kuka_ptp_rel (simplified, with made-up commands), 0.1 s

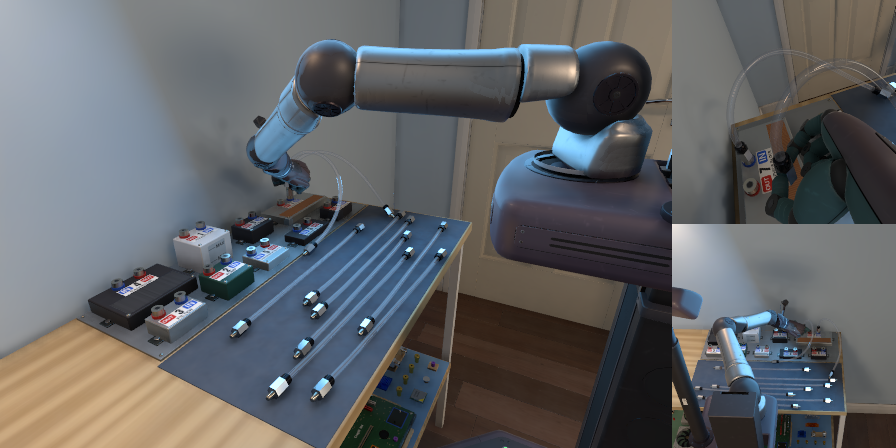R joints -22 87 -55 60 3 40 152, 730 -203 104, 62 -34 -70, -53 -85 -6, 6, tips 19 33 107, 18 61 108, 7 45 63, -10 43 56, -22 42 51. Torso joints 755. Base. Camera 85 650 451, 46 -79 -40, -87 -49 -3

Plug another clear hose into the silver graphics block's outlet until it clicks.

PTP_REL {A1 1.82, A2 1.54, A3 -0.12, A4 -3.58, A5 0.00, A6 1.22, A7 0.38}
GRIP(0.0)
